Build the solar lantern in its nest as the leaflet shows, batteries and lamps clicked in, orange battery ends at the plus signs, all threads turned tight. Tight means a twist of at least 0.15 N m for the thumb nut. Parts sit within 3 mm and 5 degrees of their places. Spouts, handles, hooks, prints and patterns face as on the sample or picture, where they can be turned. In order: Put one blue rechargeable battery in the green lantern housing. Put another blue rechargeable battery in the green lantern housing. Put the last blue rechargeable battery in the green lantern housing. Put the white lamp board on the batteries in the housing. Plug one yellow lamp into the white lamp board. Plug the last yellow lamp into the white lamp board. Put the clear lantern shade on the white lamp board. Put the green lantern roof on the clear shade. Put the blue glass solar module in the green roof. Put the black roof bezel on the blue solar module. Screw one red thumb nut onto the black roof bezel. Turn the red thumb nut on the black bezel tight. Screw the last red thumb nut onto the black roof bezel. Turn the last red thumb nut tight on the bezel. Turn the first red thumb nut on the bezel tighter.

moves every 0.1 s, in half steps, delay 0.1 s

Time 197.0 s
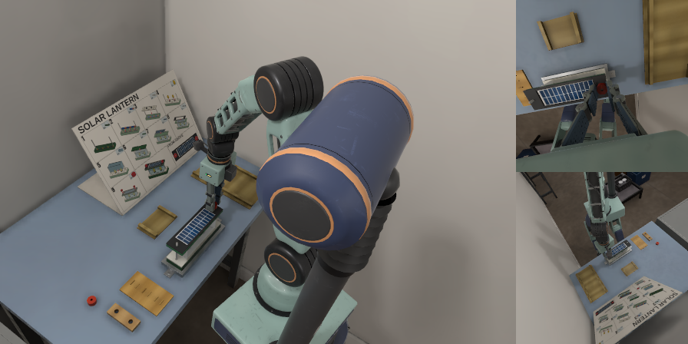C544 R503726436499600500556501583021e529589384

R500500500500558500500
R499500498500546500500
R499502498500544500500e482502489
R499502498498542501500e466504481
R499500498500526500500
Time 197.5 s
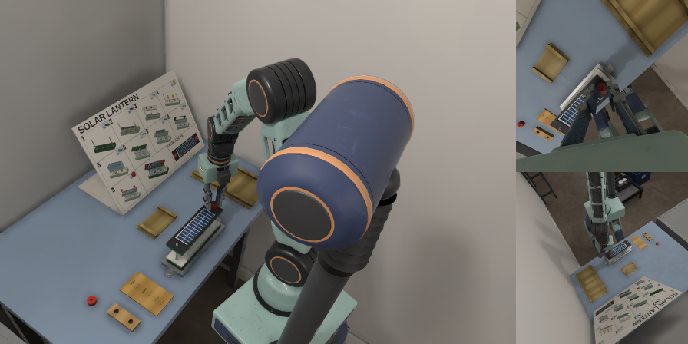C544 R504726436499600500590501543021e525589382

hold
hold
hold
R500500500501500502517
hold
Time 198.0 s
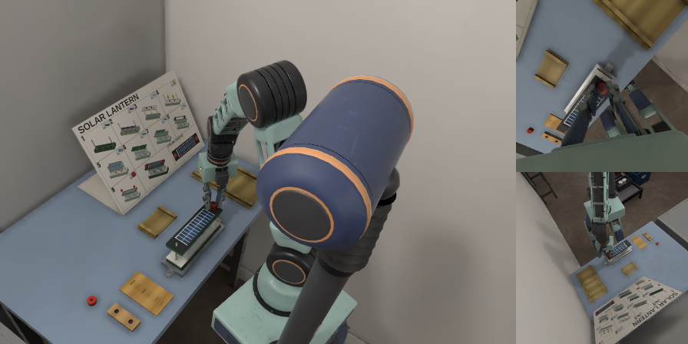C544 R503726435499600500593501536021e522590380

hold
hold
hold
hold
R501500502500474500500e490502499
R499500503500430500500
